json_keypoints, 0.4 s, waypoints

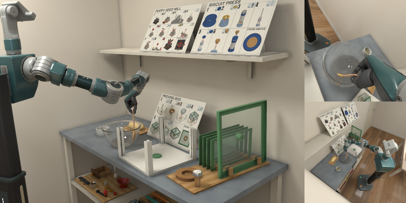R 545 -385 215, -4 -18 -98, 6 98 -18, 0, tips 15 38 124, 16 53 125, 7 45 63, -10 43 56, -22 41 51. Base. Camera -1130 -1194 710, 90 37 -23, 36 -93 -5
{"arm": {"points": [549.9, -363.3, 332.5, 544.1, -395.0, 216.4, 545.4, -375.4, 212.7], "thumb": [15.4, 37.6, 123.7], "index": [16.4, 53.5, 125.0], "middle": [6.6, 44.9, 62.7], "ring": [-10.0, 43.2, 55.8], "little": [-21.6, 41.4, 51.3]}, "base": [0.0, 0.0, 0.000]}

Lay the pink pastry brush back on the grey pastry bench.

{"arm": {"points": [569.4, -243.1, 373.0, 558.8, -322.7, 283.3, 559.9, -306.5, 271.0], "thumb": [16.9, 49.4, 119.5], "index": [17.8, 43.6, 121.3], "middle": [6.5, 44.4, 63.1], "ring": [-10.3, 42.6, 56.0], "little": [-20.9, 40.5, 52.0]}}
